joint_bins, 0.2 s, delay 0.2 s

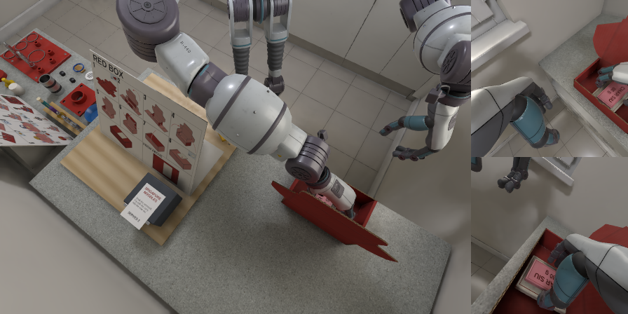R joints 84 24 -102 70 80 -33 7, 811 5 897, 0 1 -100, 72 69 0, 74, tips 22 11 153, 30 105 155, 5 105 154. L joints 48 32 -32 97 39 -101 64, 704 208 1004, -26 -31 -91, -81 -45 38, 50, tips 21 -23 153, 30 -93 154, 6 -93 155. Torso joints 568. Base. Camera 906 -283 1620, -37 6 -93, 19 98 -2

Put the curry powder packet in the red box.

138 142 126 152 118 123 149 170 128 125 128 128 131 128 128 132 128 128 128 128 128 128 128 128 106 128 128 128 128 128 128 128 128 128 128 128 128 128
